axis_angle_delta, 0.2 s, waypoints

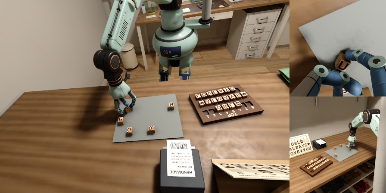R 626 -98 853, 0 0 -100, 55 83 0, 37, tips 0 28 103, 21 12 147, -23 14 147. Camera 1024 230 1356, -64 -35 -68, -32 93 -17

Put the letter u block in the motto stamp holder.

position: 0.0 0.0 0.0; gripper: 2.8; thumb: 0.0 0.0 -0.1; index: -0.4 -0.2 0.0; middle: 0.7 -0.4 0.0
